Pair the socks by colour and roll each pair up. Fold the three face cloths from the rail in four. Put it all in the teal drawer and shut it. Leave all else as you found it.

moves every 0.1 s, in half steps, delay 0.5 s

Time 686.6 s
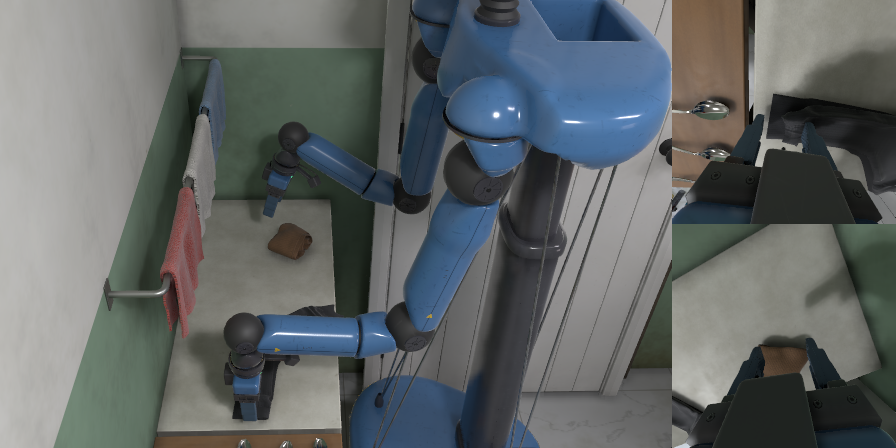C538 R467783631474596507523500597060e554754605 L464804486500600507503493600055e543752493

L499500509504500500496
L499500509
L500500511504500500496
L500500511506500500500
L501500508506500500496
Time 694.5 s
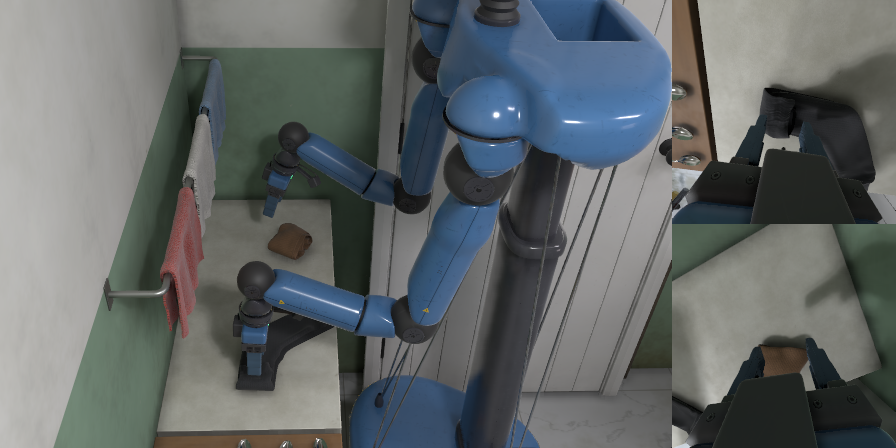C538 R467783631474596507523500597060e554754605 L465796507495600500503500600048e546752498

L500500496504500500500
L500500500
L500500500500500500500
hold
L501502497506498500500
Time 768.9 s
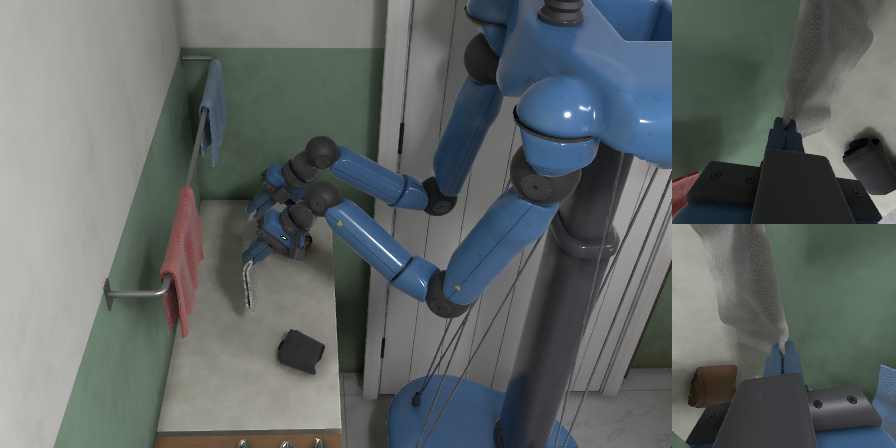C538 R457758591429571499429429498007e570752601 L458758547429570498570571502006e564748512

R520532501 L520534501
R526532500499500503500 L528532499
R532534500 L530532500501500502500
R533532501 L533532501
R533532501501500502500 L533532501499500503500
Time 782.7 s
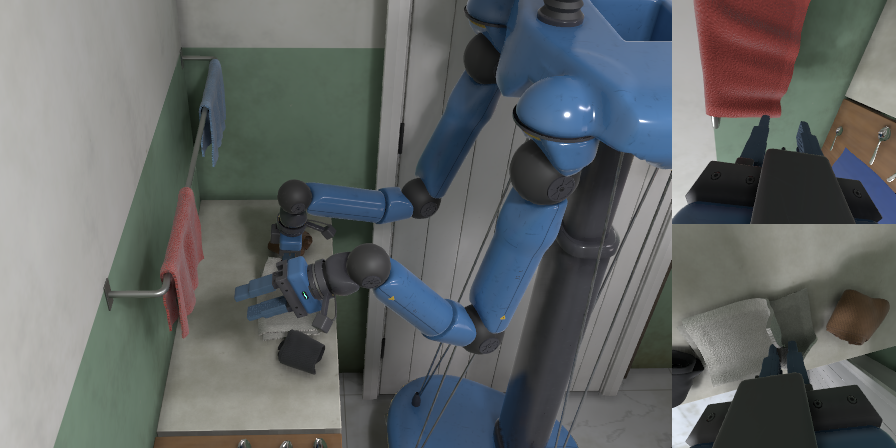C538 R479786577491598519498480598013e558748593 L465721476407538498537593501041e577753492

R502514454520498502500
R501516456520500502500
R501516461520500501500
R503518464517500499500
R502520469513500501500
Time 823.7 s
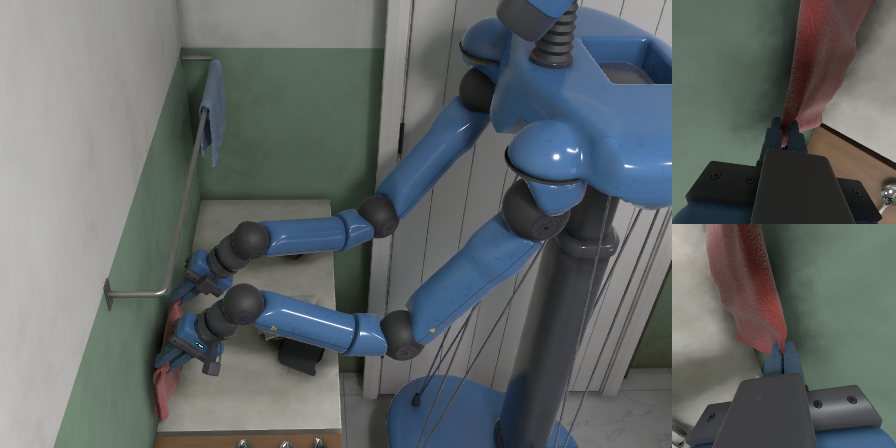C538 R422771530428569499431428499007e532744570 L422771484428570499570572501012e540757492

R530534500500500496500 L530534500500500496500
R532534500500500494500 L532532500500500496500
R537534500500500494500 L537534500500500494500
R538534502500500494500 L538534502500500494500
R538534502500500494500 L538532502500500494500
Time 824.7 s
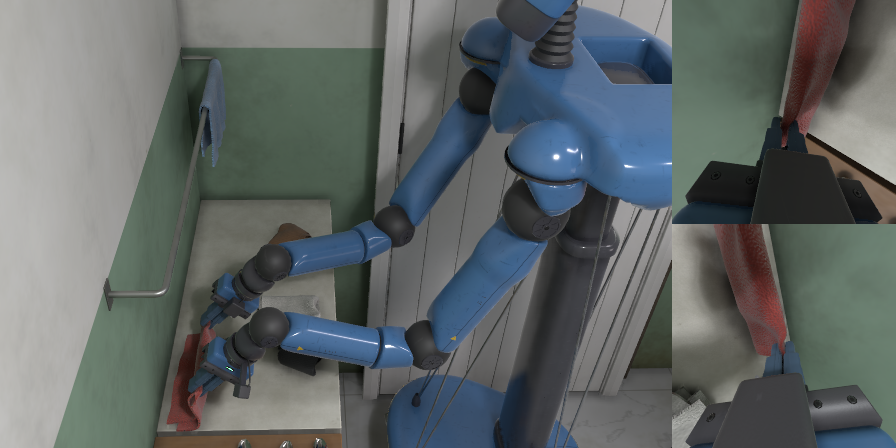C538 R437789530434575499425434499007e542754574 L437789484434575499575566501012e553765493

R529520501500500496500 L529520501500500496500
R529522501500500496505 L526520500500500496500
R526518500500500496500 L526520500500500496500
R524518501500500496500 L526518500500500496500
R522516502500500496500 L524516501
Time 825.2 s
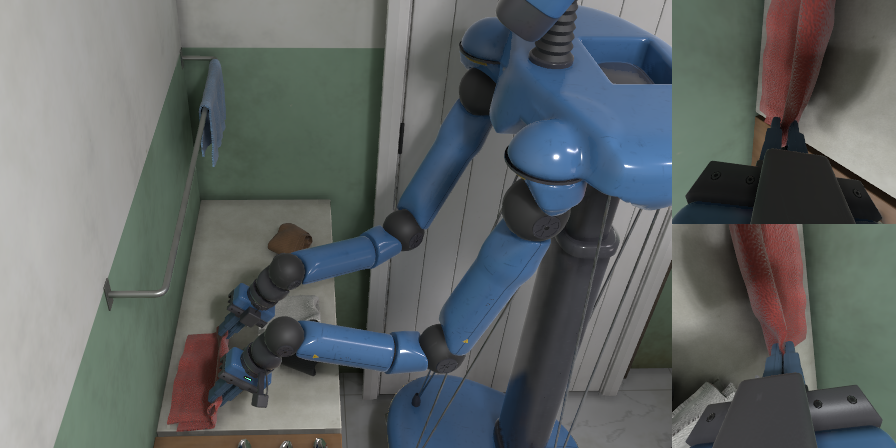C538 R446797530438578499422438499006e548759576 L447797485438578499578562501012e561768493

R520512501 L520512501499500498500
R515510500501500497500 L513508501499500498500
R509506501 L507506501
L502502499
hold
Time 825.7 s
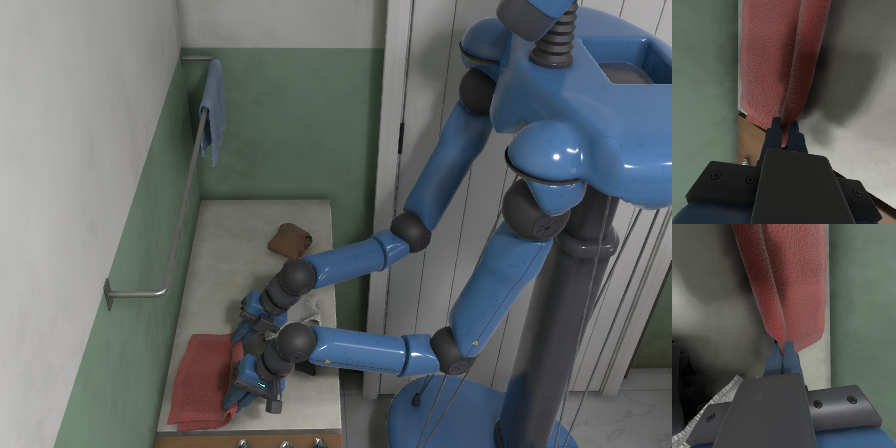C538 R453803531441581499419441499006e552761578 L454803485441581499581559501012e567770494

hold
hold
hold
R497498499500500500510 L498498501
R496498500500500500509 L497498499500500500510
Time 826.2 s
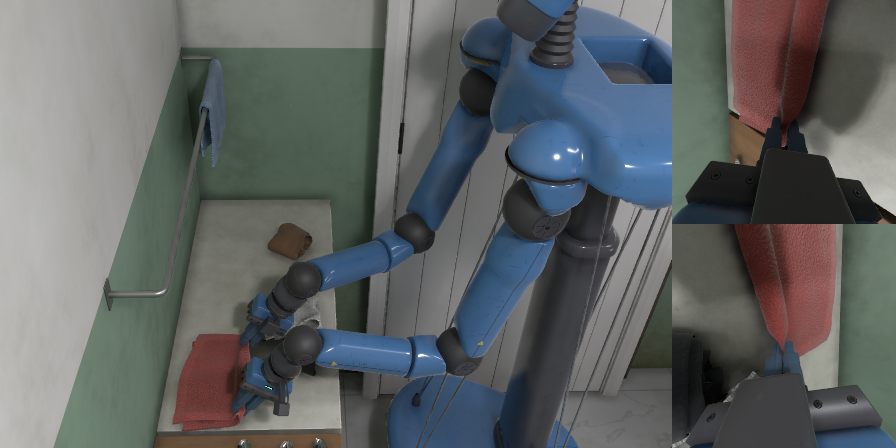C538 R456805531442582499418442498006e554762578 L457805485442582499582558501012e569771494

R494496500 L496498500500500500505
R494496500499500498516 L496496500500500500513
R496496500 L496496502
R498496501500500500509 L498496501500500500509
R506494500 L506494500
R517492499 L517490499499500498507
R524490501499500498500 L526490500
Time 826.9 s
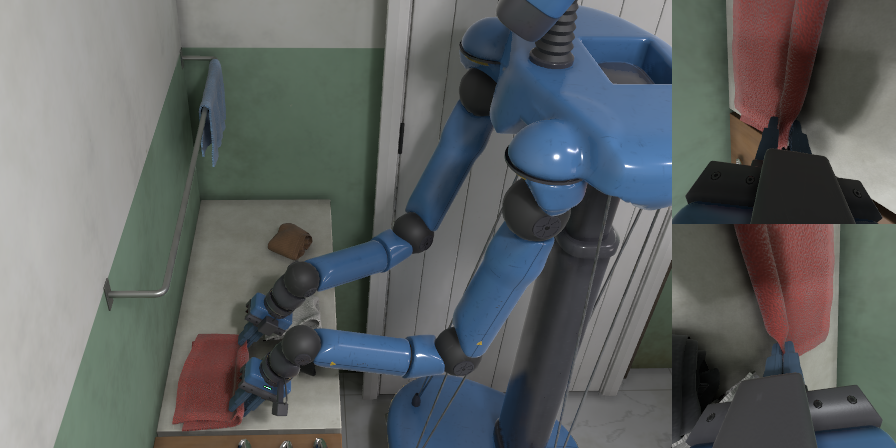C538 R455804530442582499418442498012e554762578 L456805485442582499582558501020e569770494

R527488502 L529490501501500497500
R524488501 L524490501
R522494500501500497503 L520492501
R513496499 L511496500
hold
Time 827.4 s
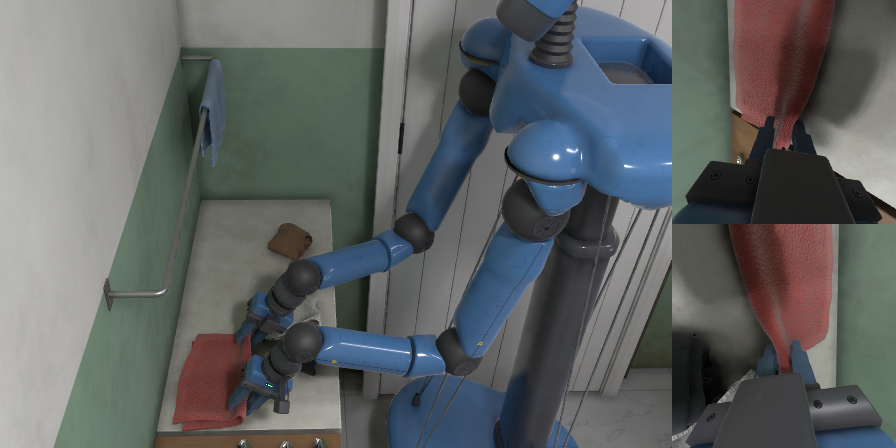C538 R457803531443582499418443498024e554762578 L458803485443582499582557501028e569770494

hold
hold
hold
hold
R504484505499500503500 L500488500501494497503
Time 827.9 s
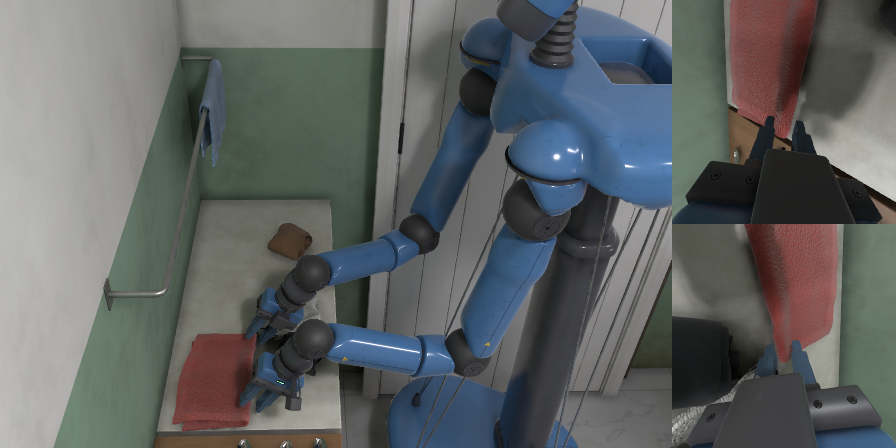C538 R462801531444583499417444498024e557764580 L463801485444583499583556501028e573771494

R510468509500500504500 L498478501505490496500
R515456515500500506500 L496472500505486496500
R518450517500500506503 L497470499507484495505
R518446518500500506500 L497468499508484492500
R517444519501500508500 L495466498508482492500
R511444521499500509500 L493470499508480492500
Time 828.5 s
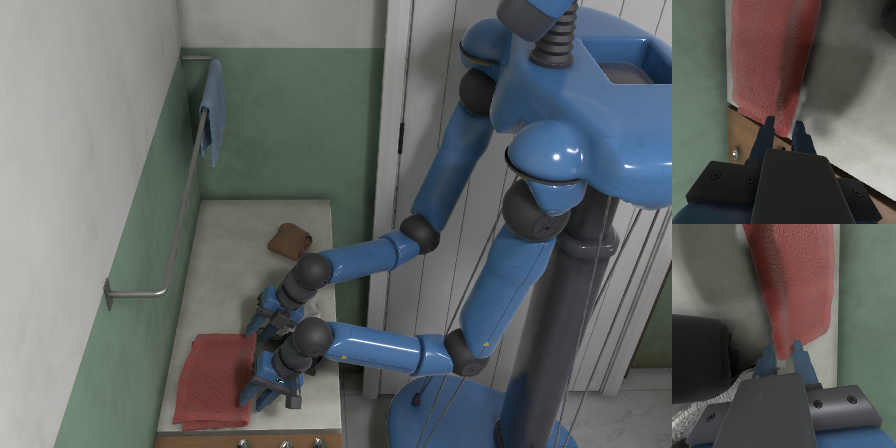C538 R463798531443582499418443499027e558764580 L463800485445583498583555504028e573771494

R507446523499500507500 L494474500508478494505
R503448529500502506500 L494480500508476494500
R499450533501502508503 L490482498510474494500
R496450538499500509500 L488484496511470491500
R497450545499500509500 L486486497511468491505
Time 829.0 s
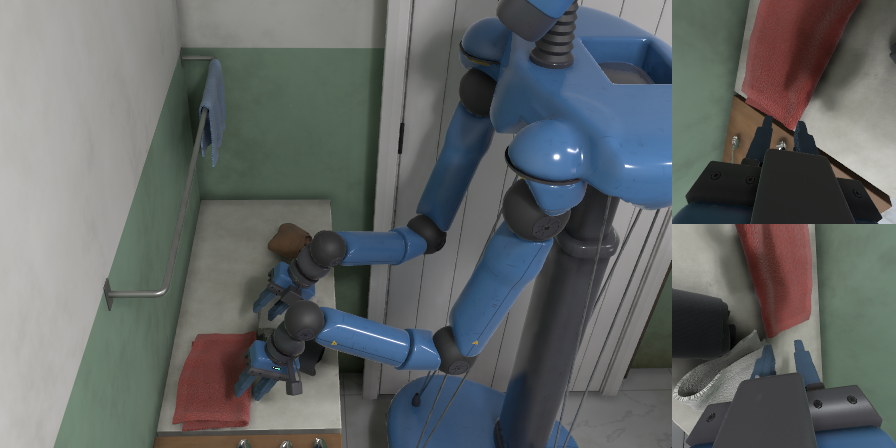C538 R467784536438578499422438498030e562767583 L462791484450587496584550521033e566770494

R497450551501500508500 L484486498512466493500
R497452551501500508500 L483488496514466492500
R497454551499500509500 L483488496514466492500
R496456554499500509503 L483490496512466493505
R497456555501500508500 L484490498511466491500
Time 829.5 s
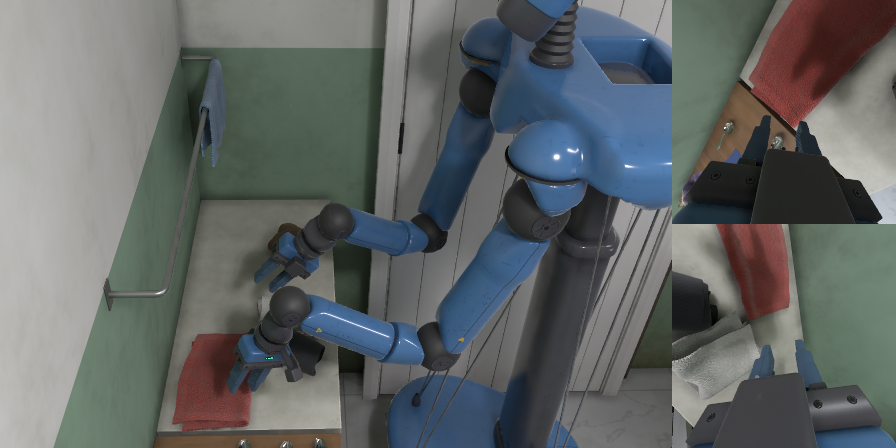C538 R468770545432573498427432499033e563768585 L459786484458590492579541546043e558767494

R498458557501502508504 L484490498511464491500
R497458560499502507500 L481490497512464493500
R495456561499500507500 L481490497512466493505
R496456562501500508500 L483492496512466493500
R496456564501500508503 L483492496512466493500
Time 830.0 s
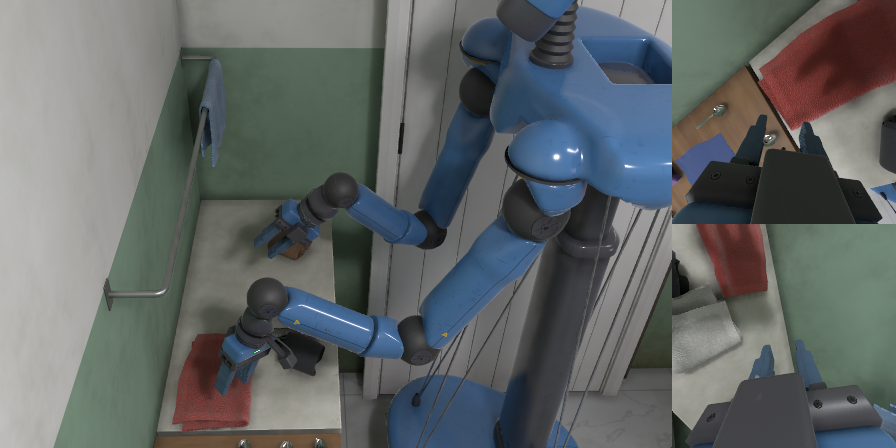C538 R467757560426568498432426499033e564769590 L455783483467594491561528574048e547762493

R496454569499500509500 L481492497512466493500
R495454571500500511500 L481490497513466495504
R496454573502500510500 L483492496513468495500
R496452573499502509500 L486492497510470494500
R495454571499502509500 L488494496508474494500
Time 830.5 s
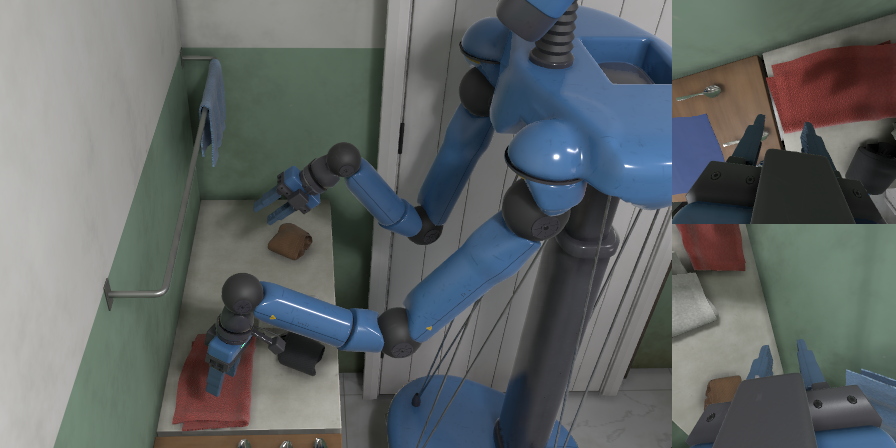C538 R466745576422562498438422499040e562769594 L450781482477597493535515593053e538755492

R494458570501500508503 L488494498507480495500
R494460565501500508500 L494496500504490498500
R497462560499500507504
R499466555499500507500 L502500499500500500500
R499470550500502506500
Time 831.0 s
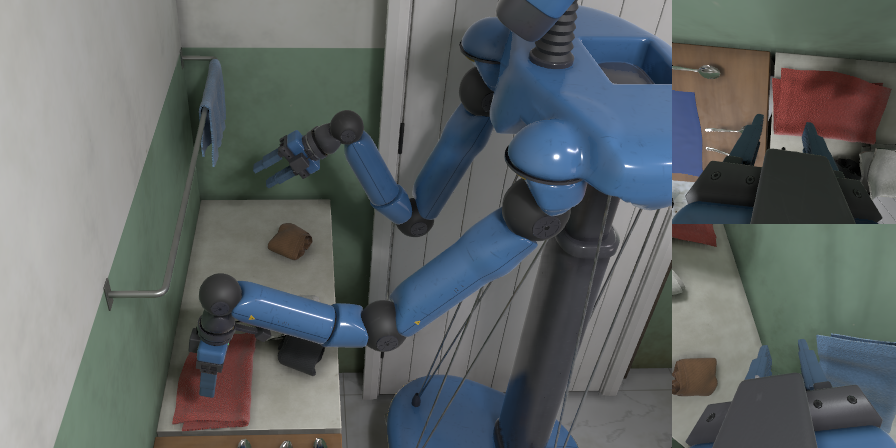C538 R464733596416555498445416499040e557768600 L445779481485599498505503600057e530748490

R497472540
R496476532502500504500
R497486519
R500496506
hold
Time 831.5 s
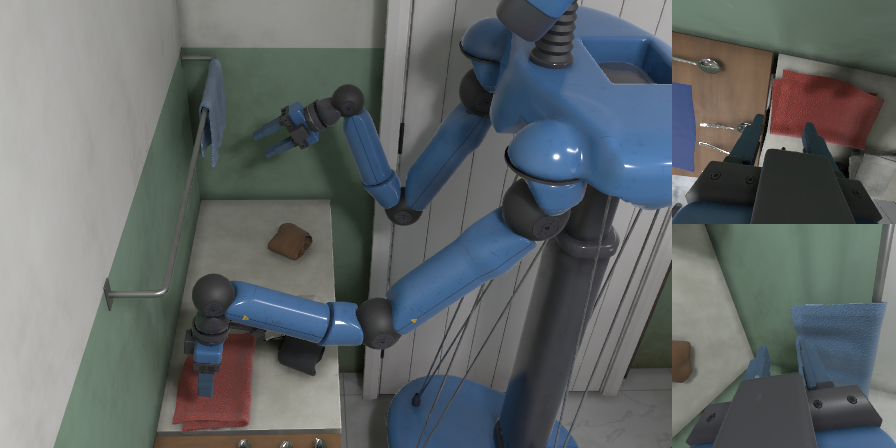C538 R463723613413549498451413499044e551765608 L444778481486599500498500600057e527746489

hold
hold
hold
hold
R500502500
hold
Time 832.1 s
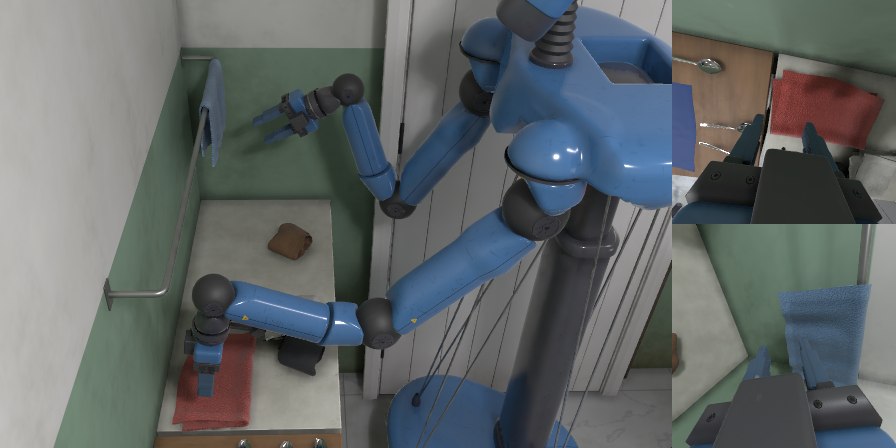C538 R463719619412547499453412499044e548763613 L444778481486599499499500600057e527746489

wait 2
R500504500e496508502 L500504500e500508500
R500516500e496520502 L500516500e500520500
R500532500e498534501 L500532500e500534500
R500544500e504544500 L500544500e502542499
R500552500e512548497 L500554500e503546501
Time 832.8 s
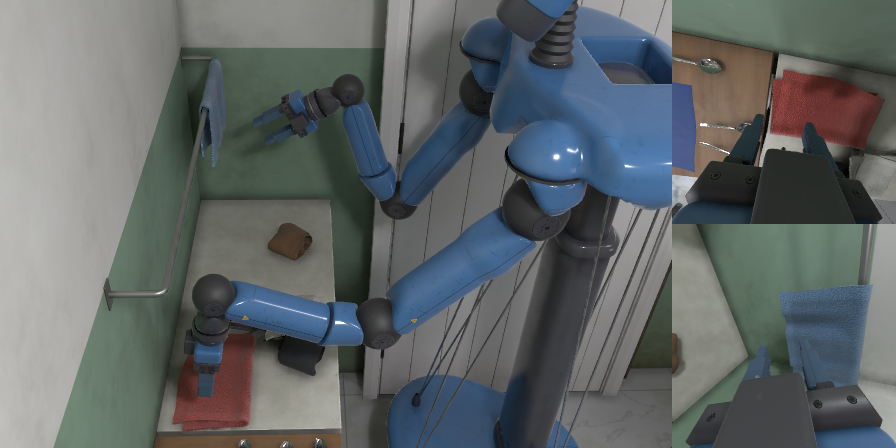C538 R463719618412547499453412499044e548763612 L444779481486599499499500600057e527746489

R500544500e506544500 L500546500e502542499
R502538499e500540500 L502538499e500540500
R502538499e498540501 L500536500e500540500
R500532500e492538501 L500532500e497540499
R500516500e486524503 L500516500e497528499
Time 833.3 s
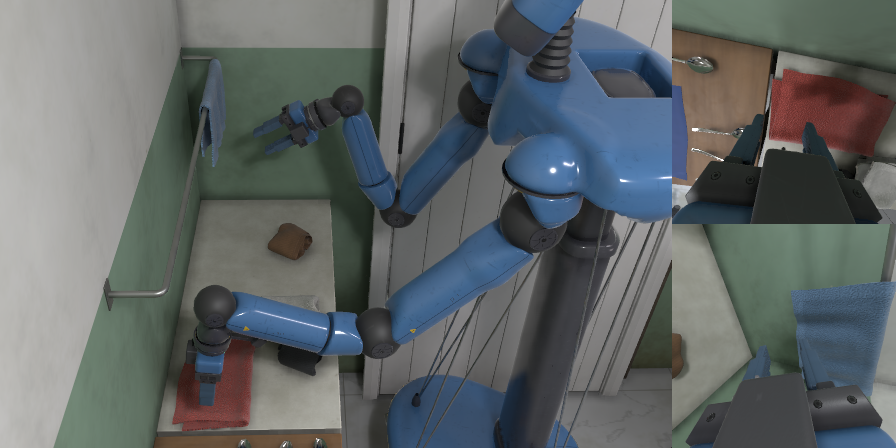C538 R463727618412547499453412499044e548770612 L444787481486599499499500600057e527753489

hold
hold
hold
hold
L500510500503500497500
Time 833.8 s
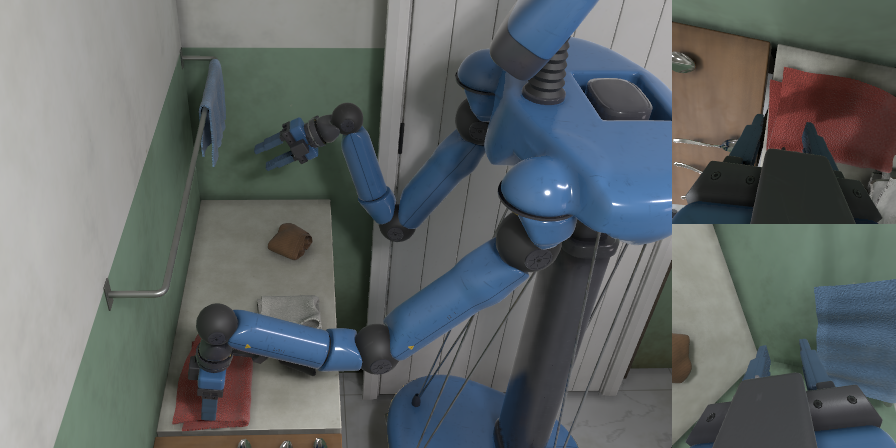C538 R463738618412547499453412499044e549781612 L444797481486599499499500600057e527764489

L500520500507500495503
L502524499508500494500
L503526501508500492500
L503528501508500492500
L502526499510500492500
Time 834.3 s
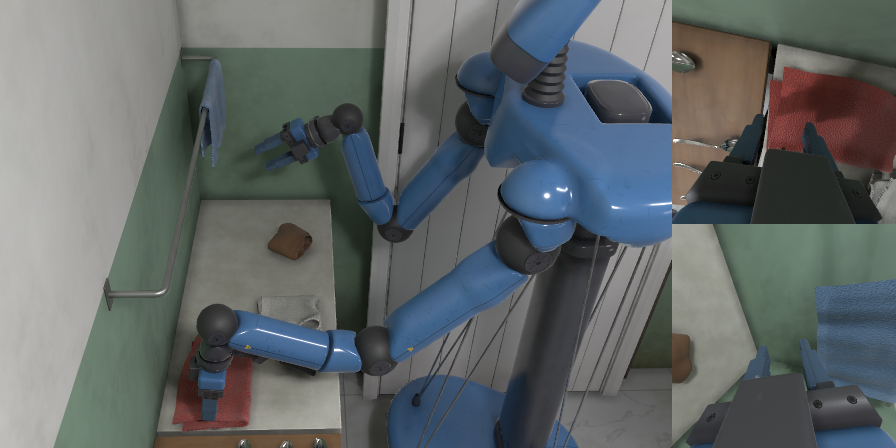C538 R463737618412547499453412499044e548782613 L444797481486599500499500600057e527765489

L502522499508500494500
L500518500507500495495
L502510504
L500504506502500499500
L499502507504500500495
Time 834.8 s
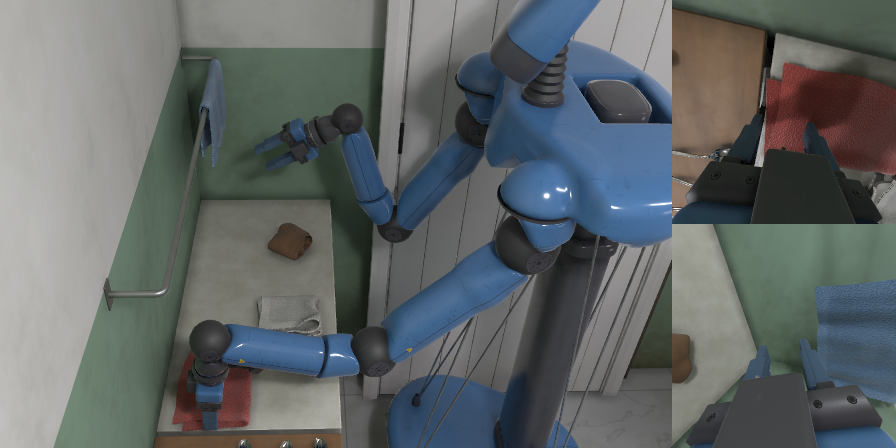C538 R463737618412547499453412499044e548782613 L444805481493599507498493600060e526764487

L499502507
L499502509504500500495
L500502511504500500500
L500504511504500500495
L500504511506500500500
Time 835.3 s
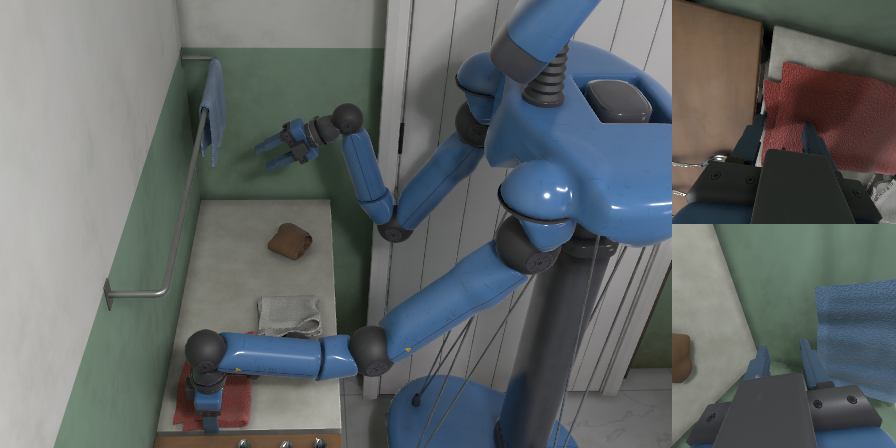C538 R463737618412547499453412499044e548782613 L444807482496599512498488599051e525762486

L500502511509500501495
L500504511509500501500
L500504511509500501495
L499504513509500501500
L500502511504500500495
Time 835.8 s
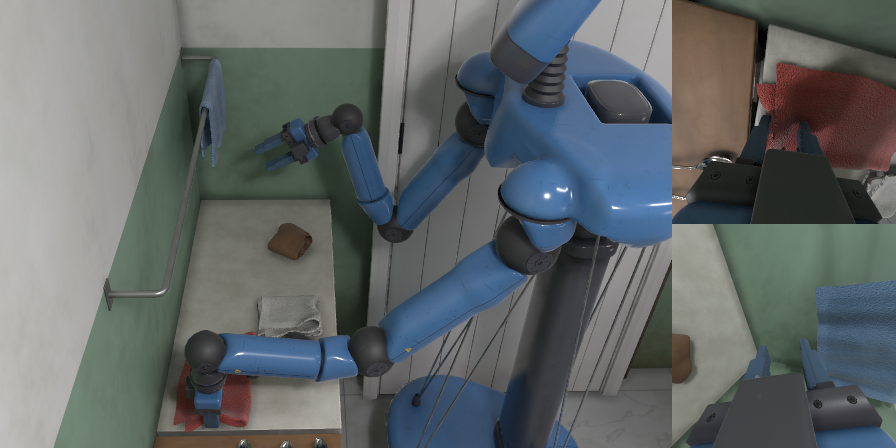C538 R463737618412547499453412499044e548782612 L444807483496599515498485599041e524762486

L500502511
L499502507502500499495
hold
L500502500501500502495
hold
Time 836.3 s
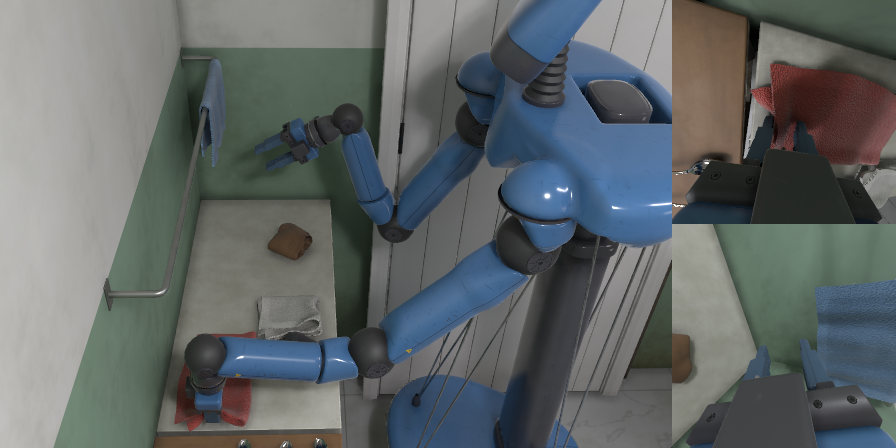C538 R463737618412547499453412499044e548782612 L444807485496598522498478598027e524762485

L500500500500500500495
hold
L500502500500500500496
hold
L499502498500500500497
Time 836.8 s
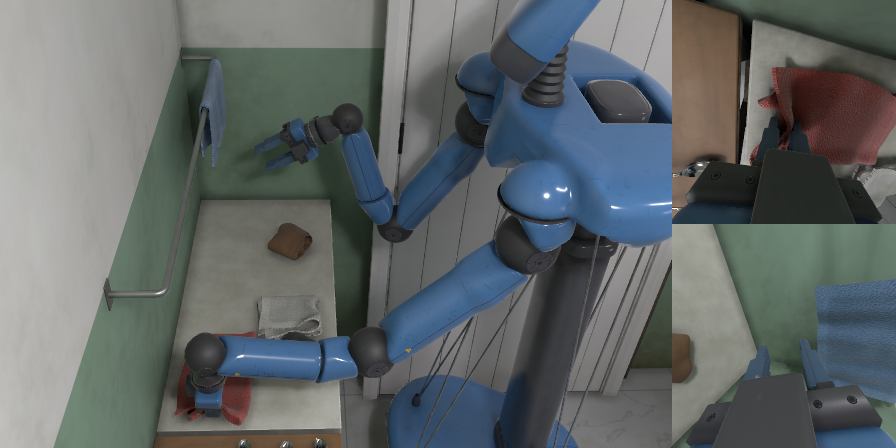C538 R463737618412547499453412499044e548782613 L444807486496597523498477597018e525762486

hold
L500504500500500500497
hold
hold
hold
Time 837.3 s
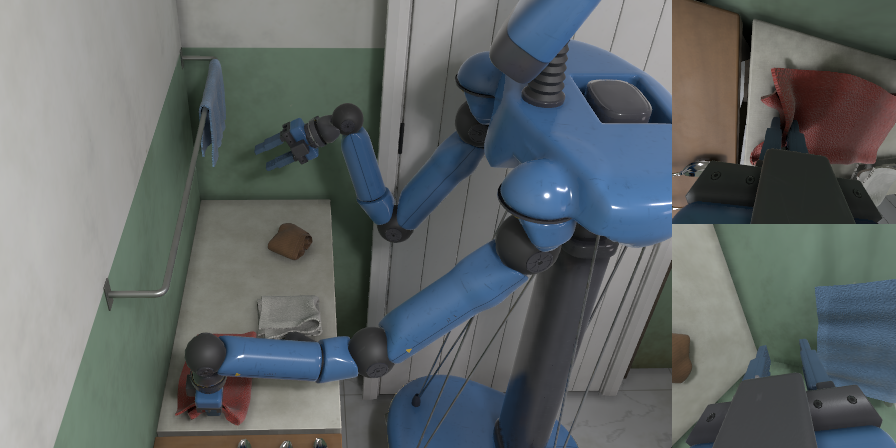C538 R463737618412547499453412499044e548782613 L444807486496597523498477597011e525762485

L499504498499500498497
L499504498499500498505
L499504498498500501505
hold
L502506499
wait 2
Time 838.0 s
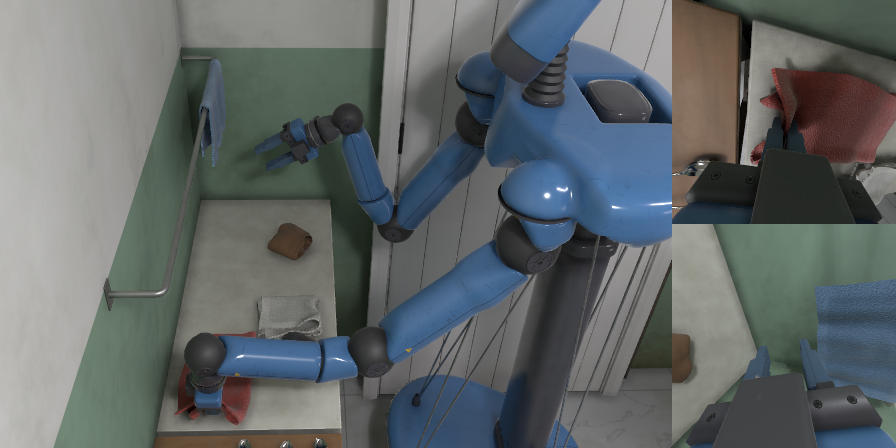C538 R463737618412547499453412499044e548782613 L444807486496597523498477597009e524762485

hold
L501496502494498500500
L500486504488498503500
L500478506484500504500
L500472506483500505505
L499468509482498508500
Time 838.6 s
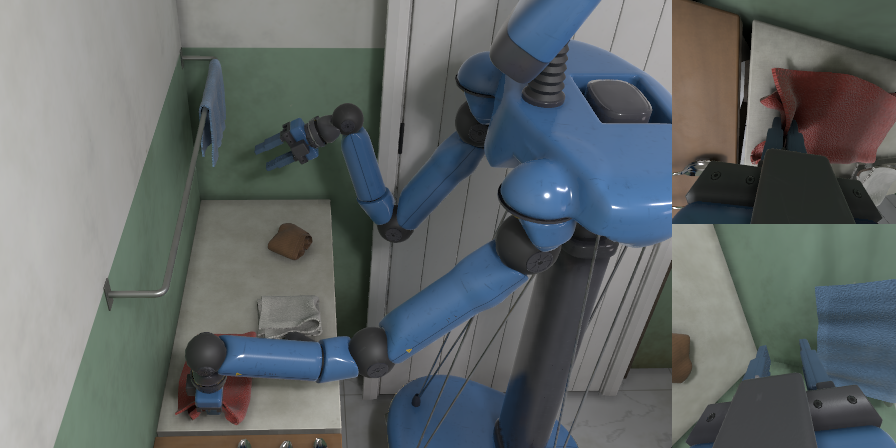C538 R463737618412547499453412499044e548782613 L444807486495597523498477597009e525762485

L501468508482498508500
L500472506484500504500
L500480504488500503500
L499488503
hold
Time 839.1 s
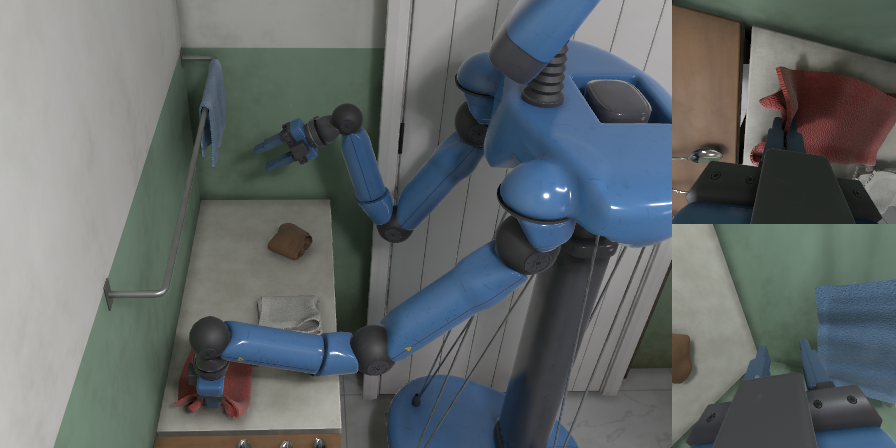C538 R463738618412547499453412499044e548782613 L444802488492599512498487599008e526764489

L500498500498500501500
hold
hold
hold
L499494509494500500500
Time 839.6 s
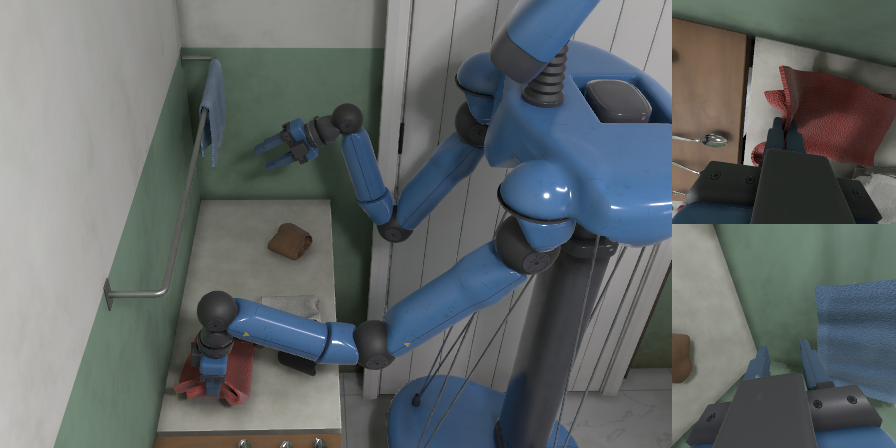C538 R463738618412547499453412499044e548782613 L444796490488599500497499600008e526765493

L499486520486500503500
L501478528481500506500
L501476534476502505500
L500474537474502504500
L498476538474500504500
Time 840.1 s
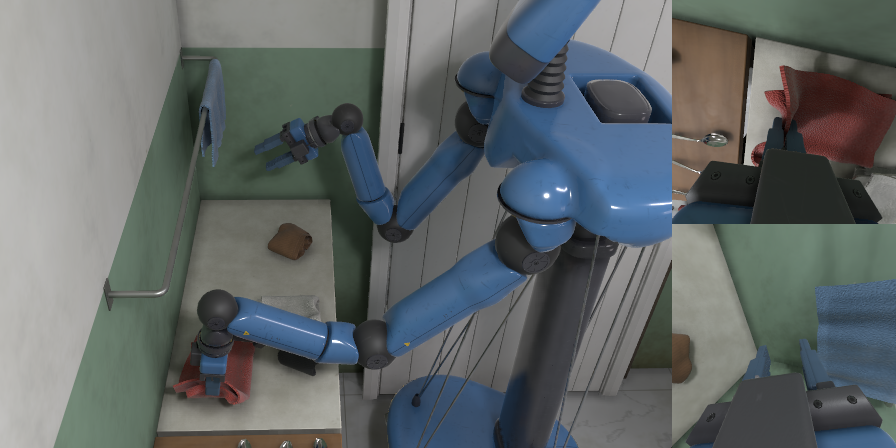C538 R463738618412547499453412499044e548782613 L444796490488599500497500600008e526765493

L499482539476500504500
L501488539477502501500
L500496537477500501500
L500502537477500501500
L499506539478500500500
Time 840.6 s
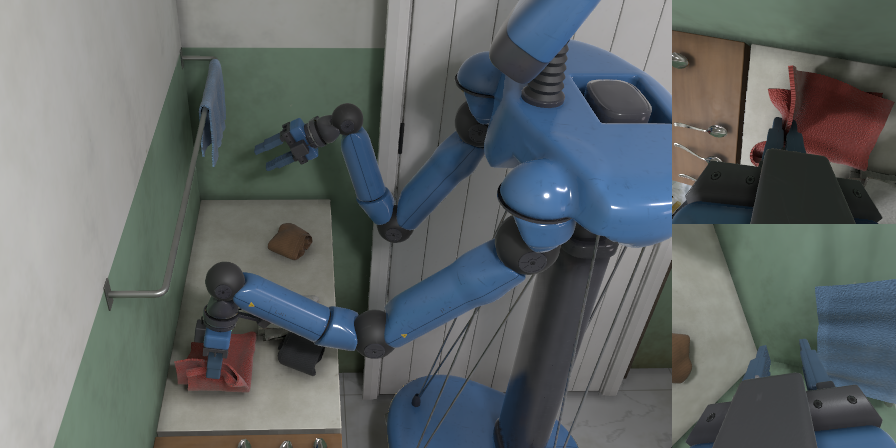C538 R463738618412547499453412499044e548782613 L444791497483597482498518598008e527765502

L499510539478500500500
L501514539478500500500
L501514539478500500500
L499514535480500499500
L500516532482502499500
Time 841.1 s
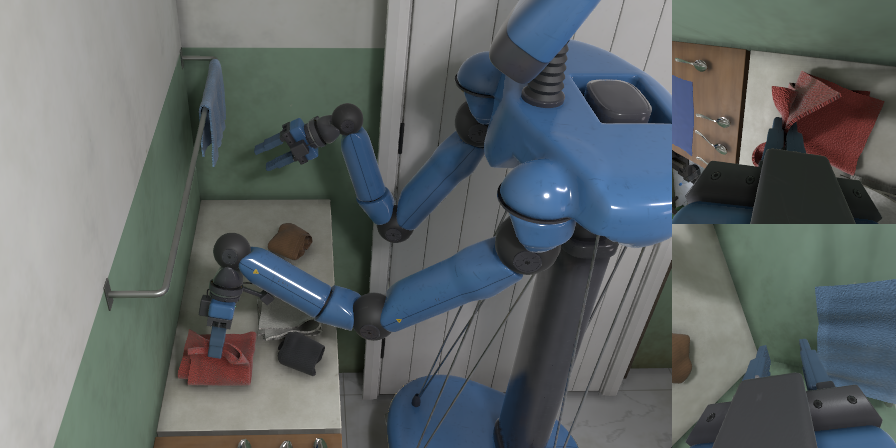C538 R463738618412547499453412499044e548782613 L444788508482590461498539592008e527764512

L501516530485500500500
L500518526487500499500
L501520523487500499500
L501522523488500498500
L500522522488500498500
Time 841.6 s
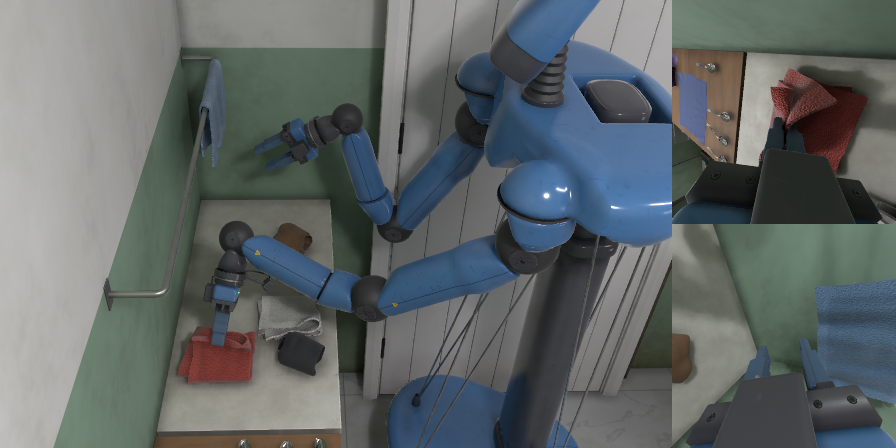C538 R463738618412547499453412499044e548782613 L444792518482581444498557582008e527760522

L501520519491498499500
L501518517493498499500
L501514513496500500500
L500506506497500499500
hold
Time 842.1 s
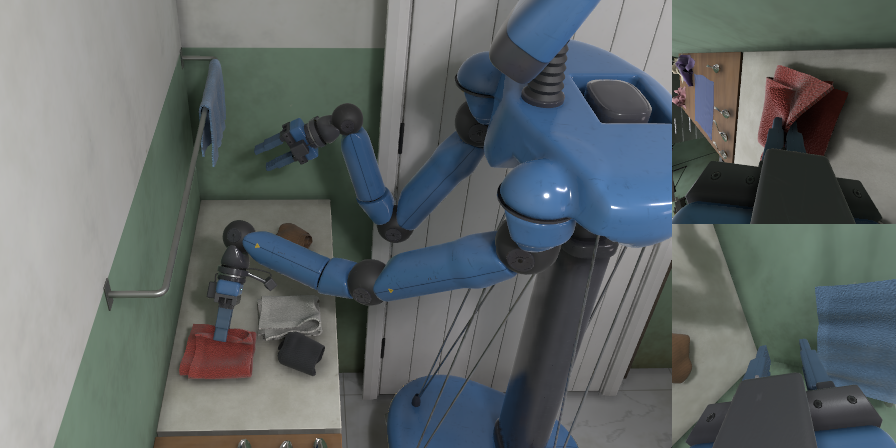C538 R463738618412547499453412499044e548782613 L444798525483573434499567574008e525755529

hold
hold
hold
hold
L501498497500500500510
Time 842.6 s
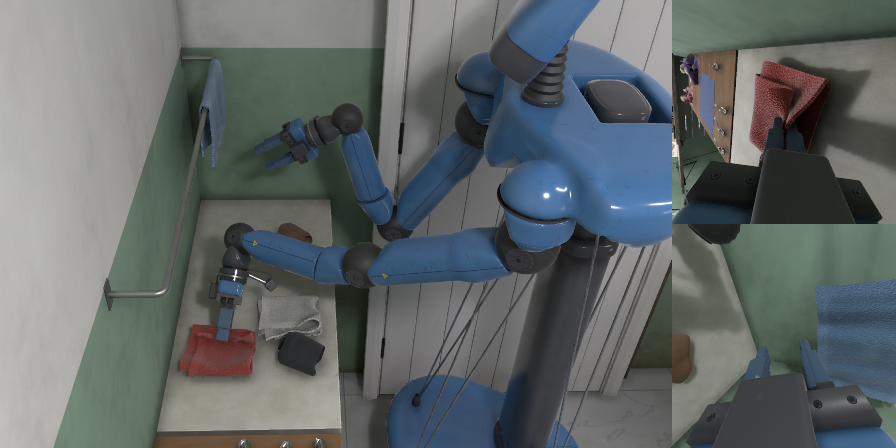C538 R463738618412547499453412499044e548782613 L444802529484569429499572570008e522747534

L501496497501500502512
L500494496
L500494496500500500518
L500492496
L501494497502500499504
L500492504504500500500
L501492513507502501500
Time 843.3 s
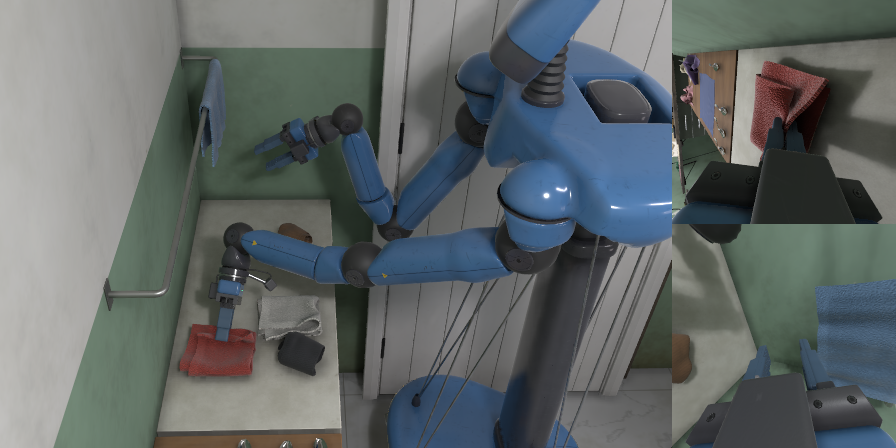C538 R463738618412547499453412499044e548782613 L444802529484569430498571570008e523748533

L500488522508502503500
L501488523510502502503
L498484522512502504500
L499484520514502503503
L502480516518504506500
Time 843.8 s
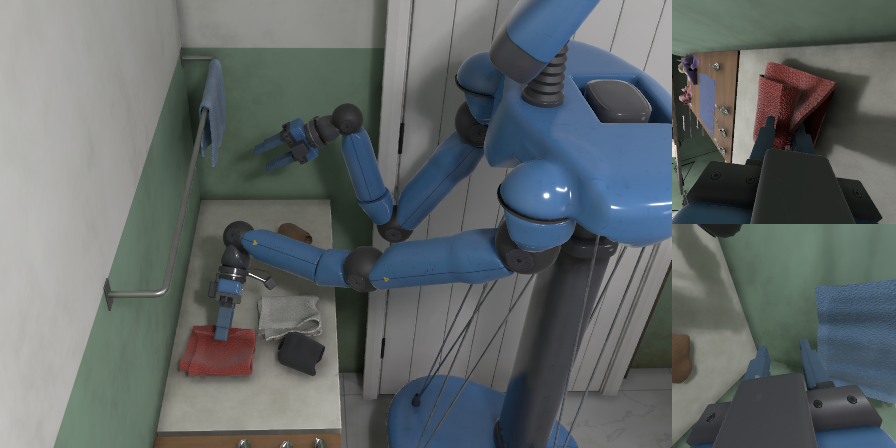C538 R463738618412547499453412499044e548782613 L444800529484571431498570572027e523750532

L505474511520504507503
L506466508525506509500
L505460507531506511500
L509458505531506513500
L509458507529506514504
